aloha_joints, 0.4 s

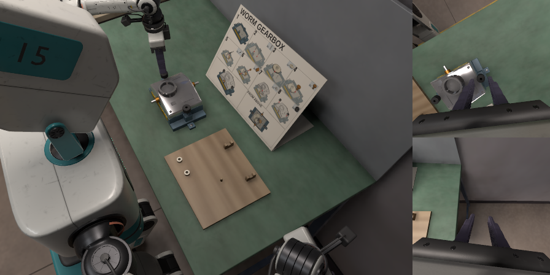R joints 85 87 -64 118 -97 87 38, 452 -432 166, 46 -6 -89, -14 -99 0, 40. L joints 115 73 -105 108 -81 96 -164, 412 380 109, 1 0 -100, 31 95 0, 40. Torso joints 336. Base. Camera 161 -445 936, 25 48 -84, 88 -48 -2
[2.000, 1.272, -1.828, 1.877, -1.412, 1.673, -2.861, 0.32, 1.484, 1.520, -1.117, 2.053, -1.698, 1.521, 0.663, 0.31, 0.336, 0.000, 0.000, 0.000]

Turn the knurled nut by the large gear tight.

[2.095, 1.356, -1.748, 1.881, -1.436, 1.789, -2.734, 0.32, 1.484, 1.520, -1.118, 2.052, -1.698, 1.520, 0.663, 0.31, 0.336, 0.000, 0.000, 0.000]
